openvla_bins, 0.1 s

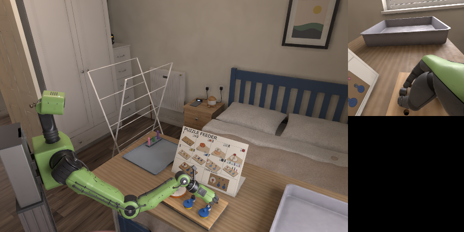R 209 434 1279, 44 52 73, 70 30 -64, 10, tips 15 29 124, 16 65 125, 6 44 74, -10 40 67. Base. Camera 995, -2 -90 -44

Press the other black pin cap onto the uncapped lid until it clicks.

128 128 129 125 125 130 27 128 128 128 128 128 128 128 128 128 128 128 128 128 128 128
